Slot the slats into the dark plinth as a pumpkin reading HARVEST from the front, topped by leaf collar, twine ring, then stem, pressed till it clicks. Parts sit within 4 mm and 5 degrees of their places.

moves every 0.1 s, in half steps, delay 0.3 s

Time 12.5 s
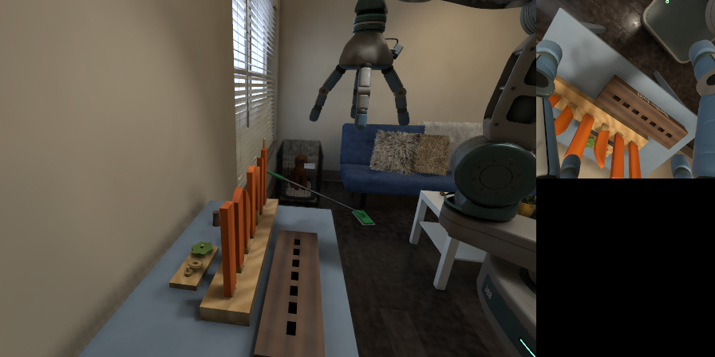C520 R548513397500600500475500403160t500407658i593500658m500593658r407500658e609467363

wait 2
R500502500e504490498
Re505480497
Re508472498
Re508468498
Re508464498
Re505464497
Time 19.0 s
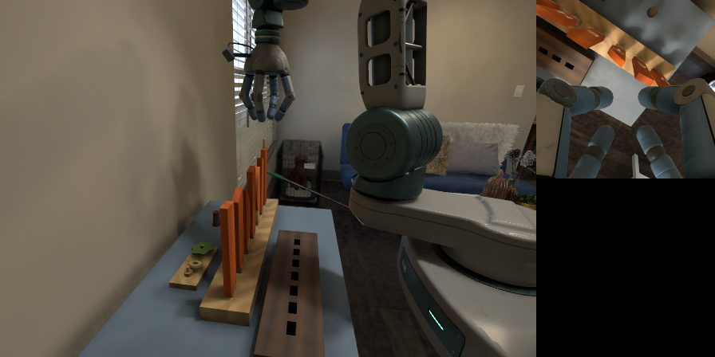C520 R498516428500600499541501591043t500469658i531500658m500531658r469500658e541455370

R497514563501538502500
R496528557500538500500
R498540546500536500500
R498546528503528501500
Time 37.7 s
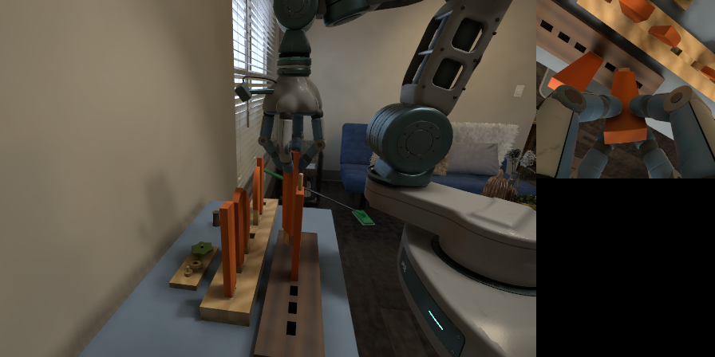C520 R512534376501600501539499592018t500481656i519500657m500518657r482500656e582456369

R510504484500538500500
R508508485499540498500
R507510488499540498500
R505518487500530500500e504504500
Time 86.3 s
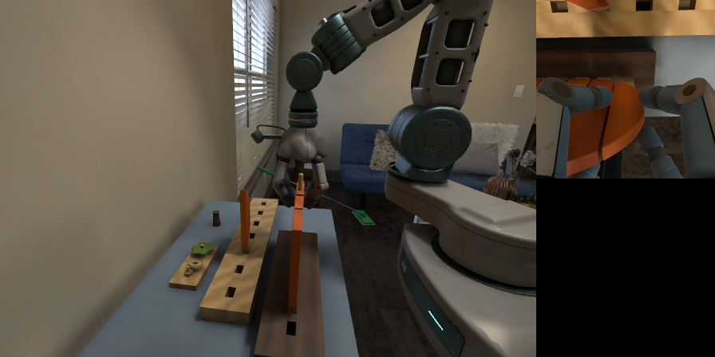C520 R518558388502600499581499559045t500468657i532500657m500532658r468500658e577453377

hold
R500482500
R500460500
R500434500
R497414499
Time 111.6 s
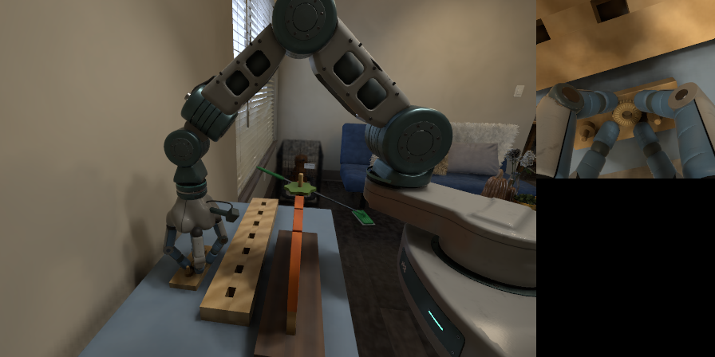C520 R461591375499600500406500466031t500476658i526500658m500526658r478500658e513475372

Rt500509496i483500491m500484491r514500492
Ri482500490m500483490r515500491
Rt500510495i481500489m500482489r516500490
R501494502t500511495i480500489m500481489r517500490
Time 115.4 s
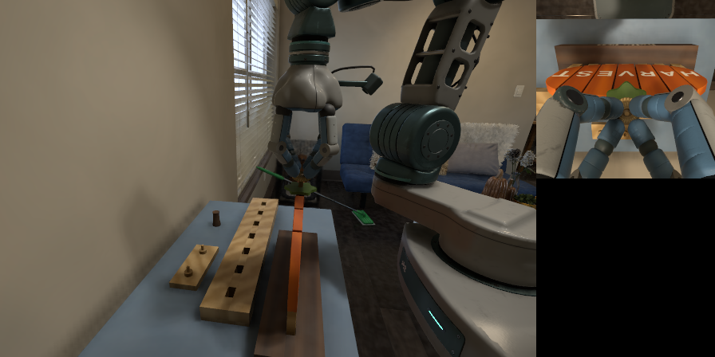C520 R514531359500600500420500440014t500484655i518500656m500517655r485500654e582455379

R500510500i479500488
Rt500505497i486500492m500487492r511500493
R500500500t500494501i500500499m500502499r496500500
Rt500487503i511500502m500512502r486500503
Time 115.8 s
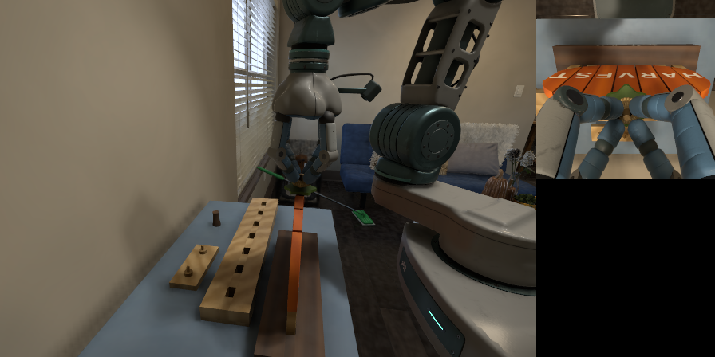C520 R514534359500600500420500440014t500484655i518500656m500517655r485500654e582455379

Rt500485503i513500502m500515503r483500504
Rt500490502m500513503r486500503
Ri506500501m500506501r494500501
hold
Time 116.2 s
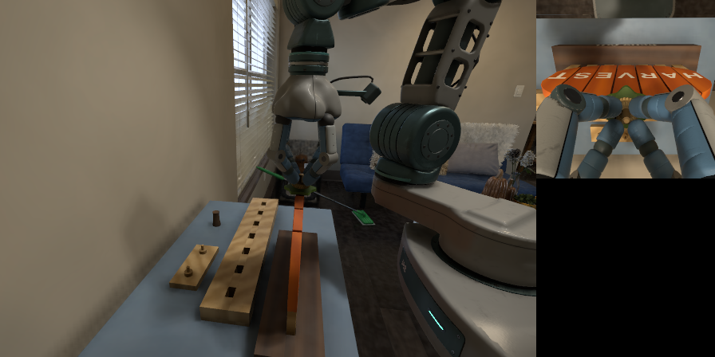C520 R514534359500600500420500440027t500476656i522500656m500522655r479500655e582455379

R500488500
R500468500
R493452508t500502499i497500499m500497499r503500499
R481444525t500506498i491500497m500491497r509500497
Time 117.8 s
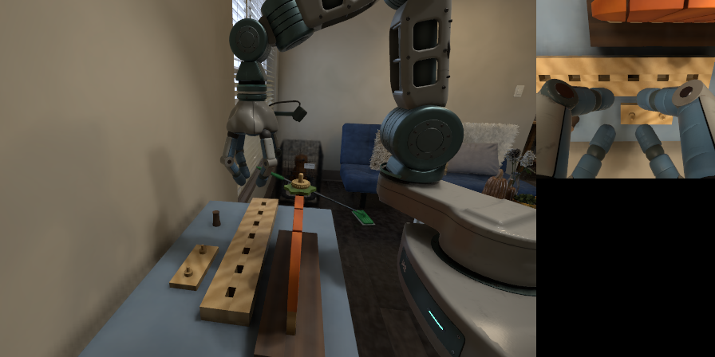C520 R487550393501600499420500440040t500470657i529500658m500529657r471500657e552456380

R443568572
R443568572
R443568572
R443568572
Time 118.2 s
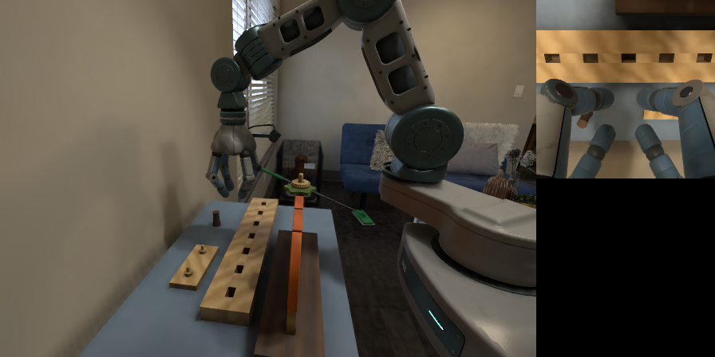C520 R477563406501600499420500440040t500470657i529500658m500529657r471500657e535465388

R452560561
R463544547
R476528529
hold
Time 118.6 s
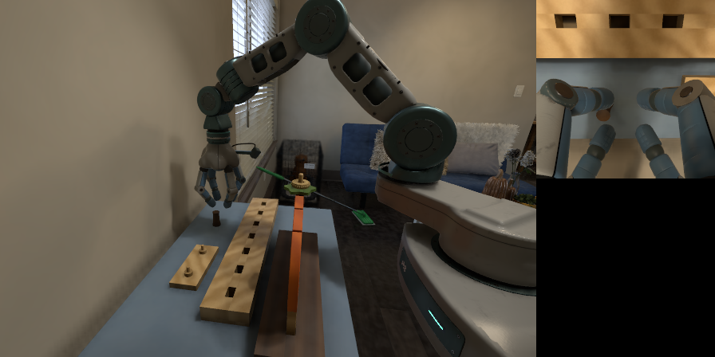C520 R466576421501600499420500440040t500470657i529500658m500529657r471500657e521478396

hold
hold
R500500500
R498504501
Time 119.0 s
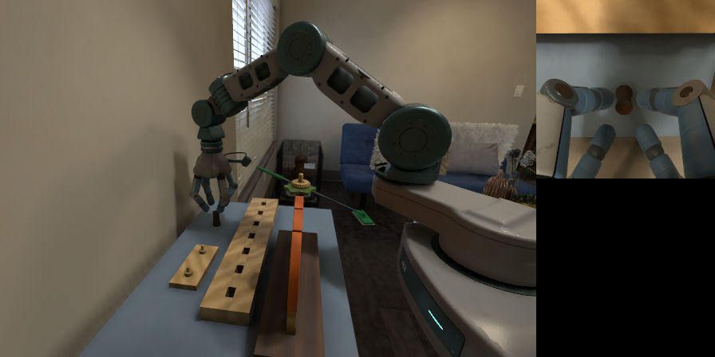C520 R462581426500600499420500440040t500470657i529500658m500529657r471500657e518482398

R500514500
R501528502
R503538501
R501540502t500505500i494500500m500494500r506500500
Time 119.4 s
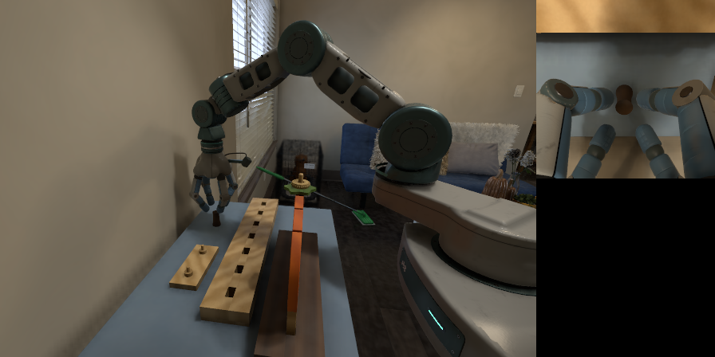C520 R461582426500600500420500440040t500470657i529500658m500529657r471500657e518482399

R500530500t500511500i488500500m500488500r512500500
R500520500t500511500i488500500m500488500r512500500
Rt500512500i487500500m500488500r512500500
Rt500502499i495500498m500496498r504500498
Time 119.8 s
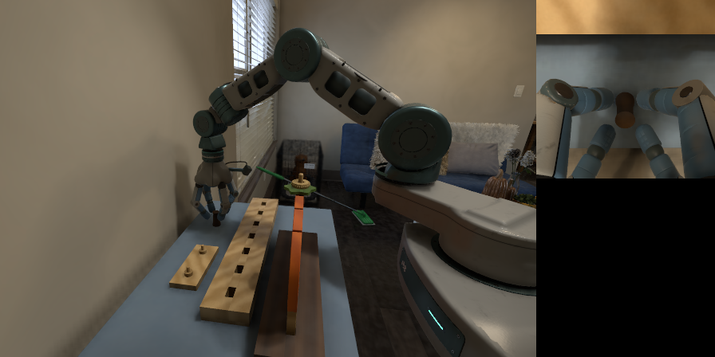C520 R462589427500600500420500440035t500473657i527500658m500527657r473500658e516486400

R500500500t500509495i484500491m500485491r516500491
R500502500t500518488i472500480m500472480r529500480
Rt500523485i465500474m500465475r535500474
Rt500522486i466500475m500467476r534500475
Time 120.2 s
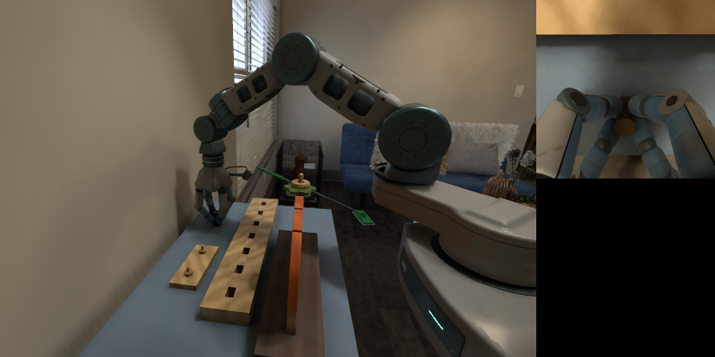C520 R462591427500600500420500440017t500482658i517500658m500518658r482500658e516486400

Rt500521487i467500476m500467477r534500476
R500488500
R500466500
R505438496
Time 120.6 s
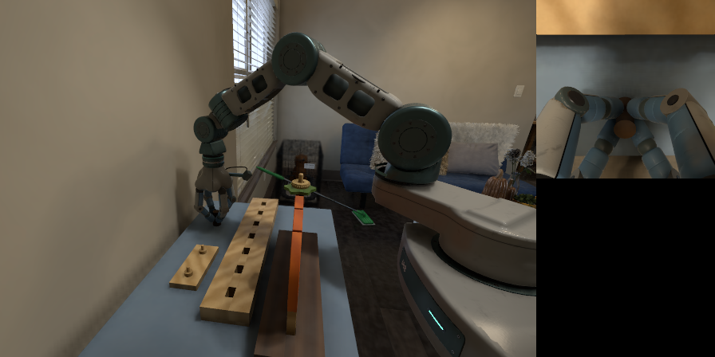C520 R462591427500600500420500440013t500484656i515500656m500516656r484500656e516486400

R511414486
R525408468
R543420446e560438467
R555432429e570440462
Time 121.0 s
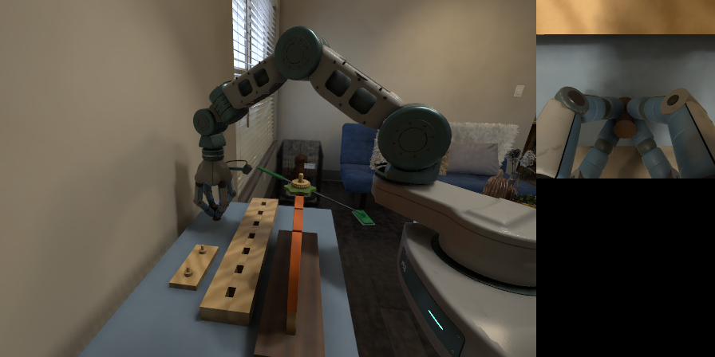C520 R462582426500600500420500440013t500484656i515500656m500515656r484500656e520479398

R559436425
R558436423
R560436422
R560436422
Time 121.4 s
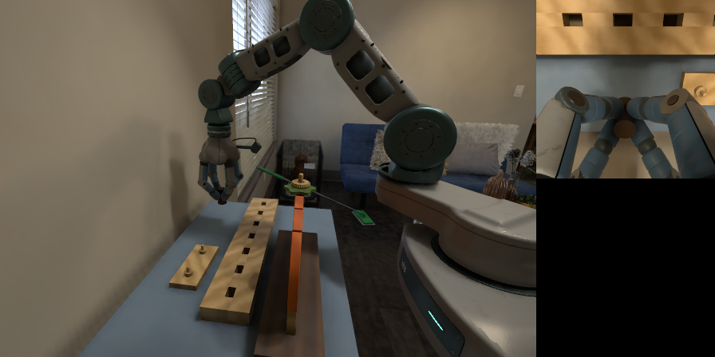C520 R473564412499600500420499440013t500484656i515500656m500515656r484500656e534466390

R561436424
R558436423
R558436423
R558436423
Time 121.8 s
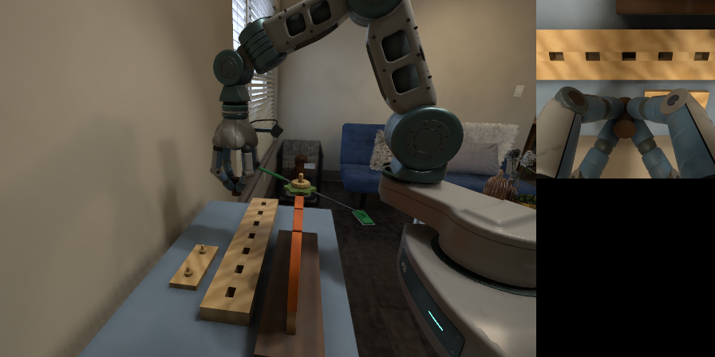C520 R485551396499600500420499440013t500484656i515500656m500515656r484500656e550457381

R560436422
R560434422
R558436423
R558436423
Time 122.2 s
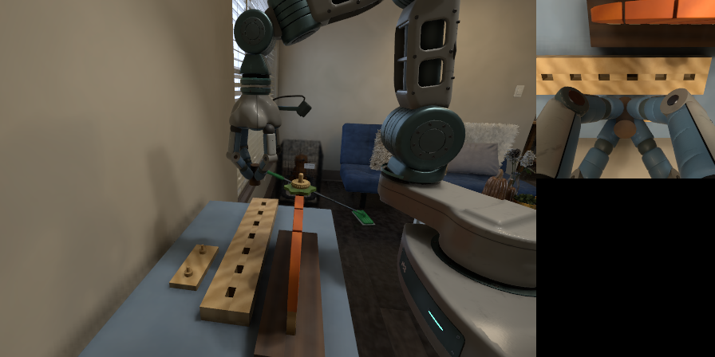C520 R497537380499600500420499440013t500484656i515500656m500515656r484500656e568453376

R558438423
R549458436
R531498458
R515518480
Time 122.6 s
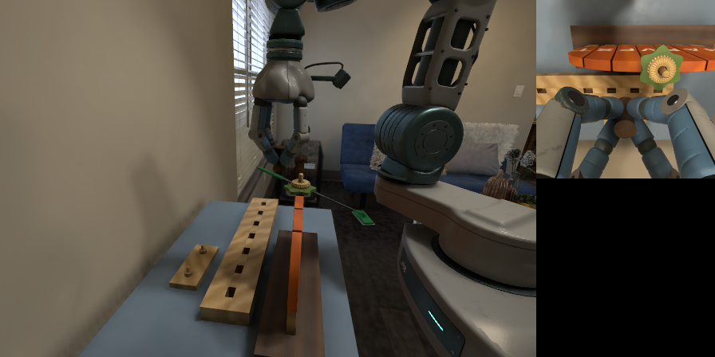C520 R508525366499600500420499440013t500484656i515500656m500515656r484500656e581455377

R505514491
hold
hold
hold
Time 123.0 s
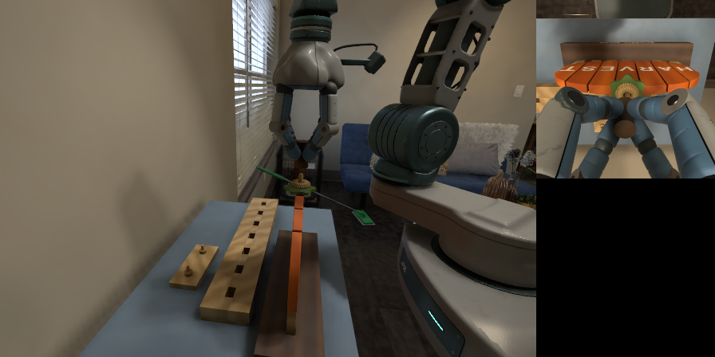C520 R514524359500600500420500440013t500484656i515500656m500515656r484500656e584456379

R500502500
R499506498
R497508499
R497510499
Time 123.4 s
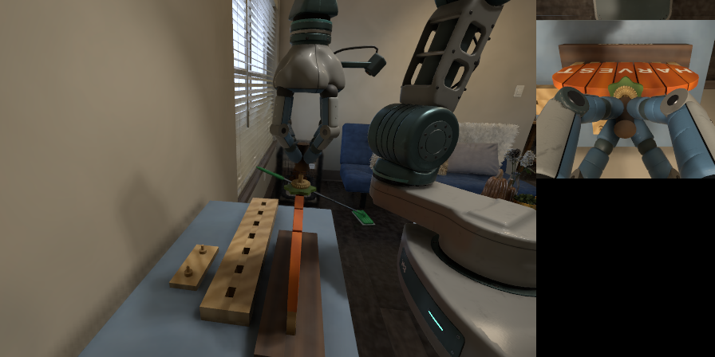C520 R514524358500600500420500440013t500484656i515500656m500515656r484500656e584456378

R500510500
R502510499
R500510500
R500510500
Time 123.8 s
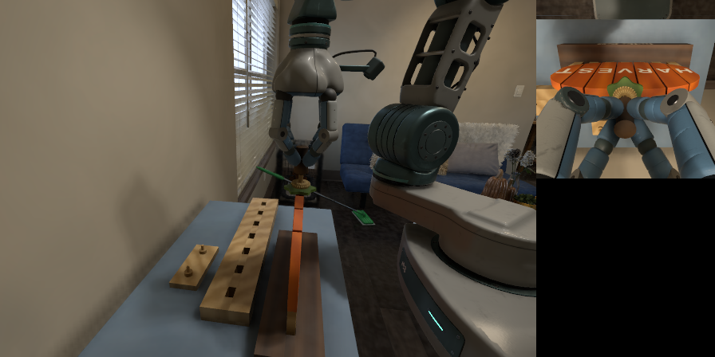C520 R514526358500600500420500440013t500484656i515500656m500515656r484500656e583456378

R500510500
R500510500
R500510500
R500510500
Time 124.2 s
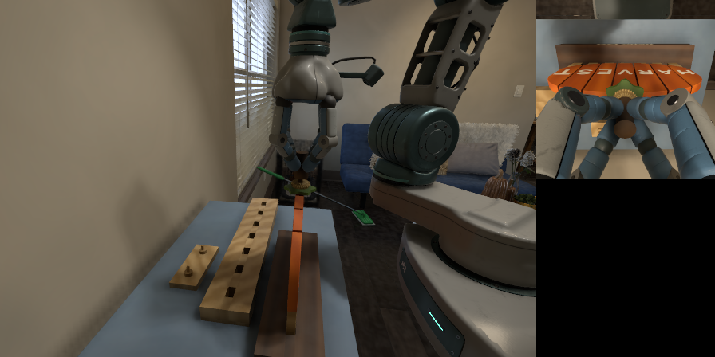C520 R514529358500600500420500440013t500484656i515500656m500515656r484500656e583456378

R500510500
R500514500
R500516500
Rt500520488m499468477r534500475
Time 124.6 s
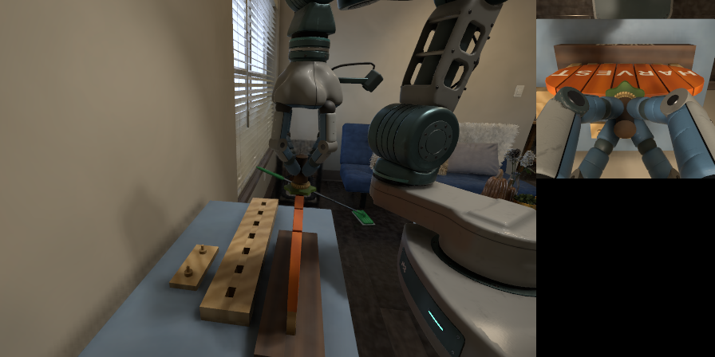C520 R514530358500600500420499440013t500484655i515500656m500515656r484500656e583456378

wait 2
R501512502t500511494i482500490m500482490r518500490
R501508502t500501500i499500500m500500501r500500501
R501504502t500498500i502500500m500502500r498500500
R500500500t500496500i504500500m500504500r496500500
R502486499499500503500t500489500i513500499m500511499r489500499
R504466500499500507500t500483501i518500500m500517500r483500500e519500513
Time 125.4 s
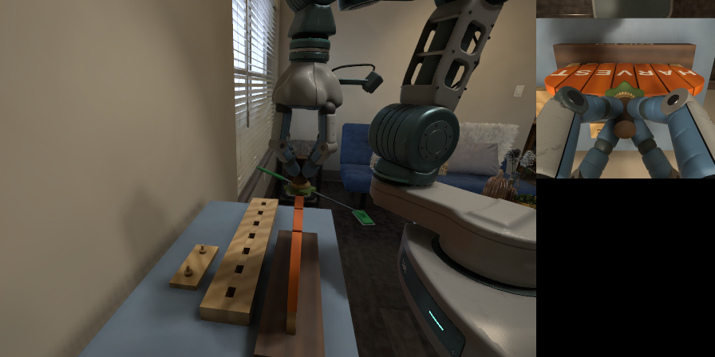C520 R514530358500600500420499440015t500483656i516500657m500517657r482500657e583456378

R520450506497500512500t500488502i514500501m500514501r487500501
R540446514496500515500t500494501i507500501m500508501r493500501
R563458521494500516500
R583474525494500516500e606542549
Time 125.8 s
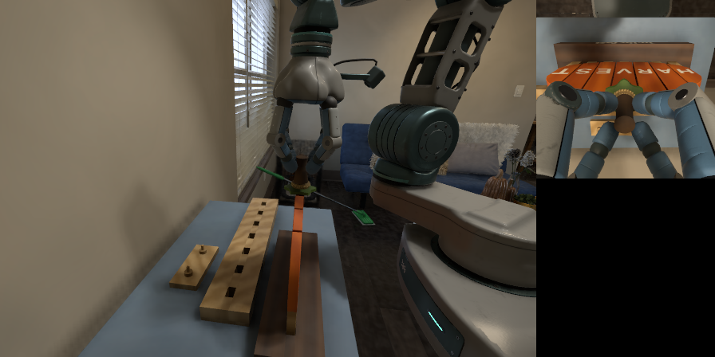C520 R515525358496600499420497440040t500469656i530500657m500529656r470500657e588457381

R593484526496500515500
R590486526495500513500e603526553
R570490517498500510500e586512532
R549492510499500507500e562510513
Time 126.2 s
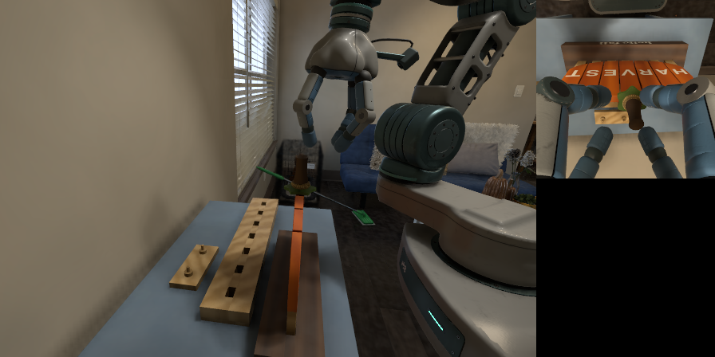C520 R528518363484599495421484440048t500467657i533500657m500533657r466500658e609465391

R522496505e531510505
Re507506505
Re497502504
hold
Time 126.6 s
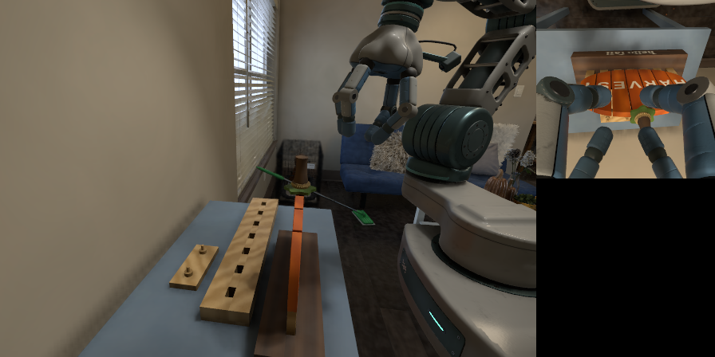C520 R541515366476597494423477441048t500467657i533500657m500533657r466500658e623467394

R502500499
hold
hold
hold
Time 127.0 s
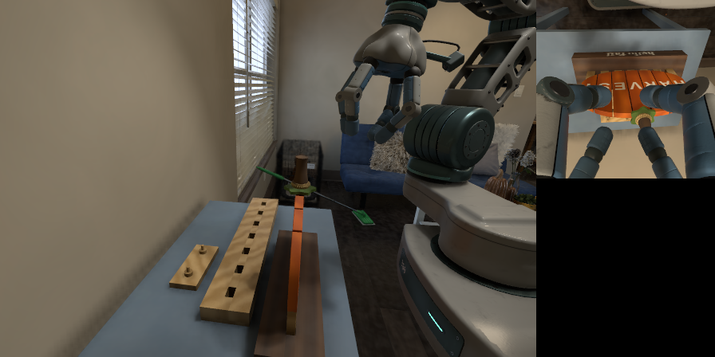C520 R542515366477597494423477441048t500467657i533500657m500533657r466500658e623467394

hold
hold
hold
hold
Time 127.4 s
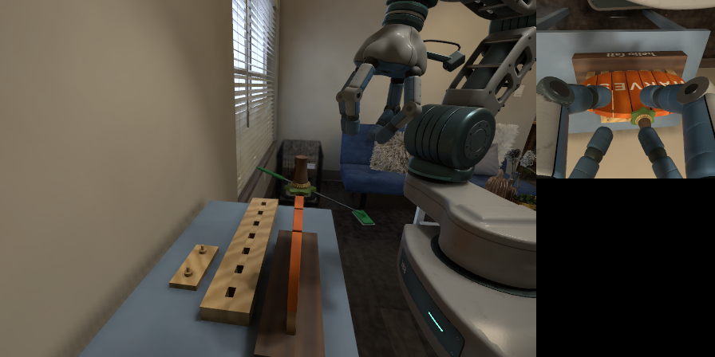C520 R542515366477597494423477441048t500467657i533500657m500533657r466500658e623467394

hold
hold
hold
hold
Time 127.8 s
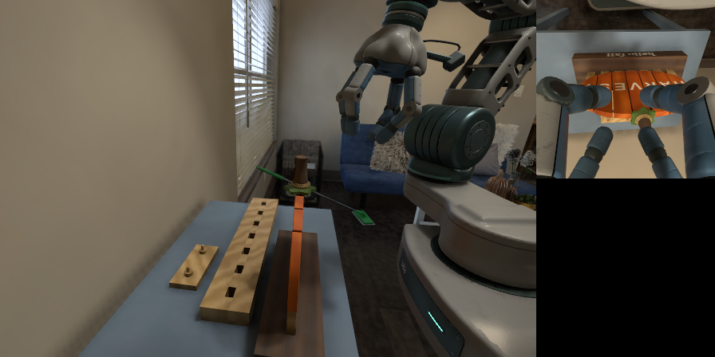C520 R542516366477597494423477441048t500467657i533500657m500533657r466500658e623467394

hold
hold
hold
hold
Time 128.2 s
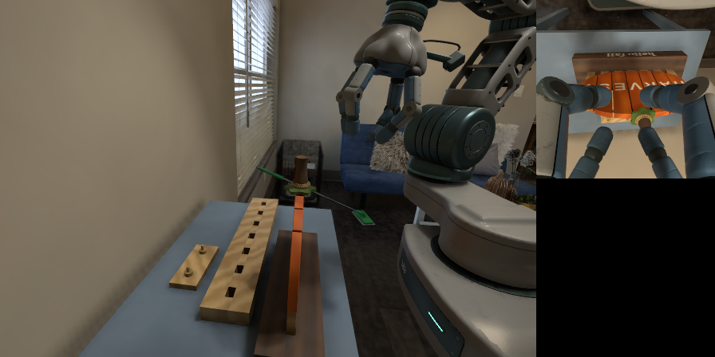C520 R542516366477597494423477441048t500467657i533500657m500533657r466500658e623467394

done
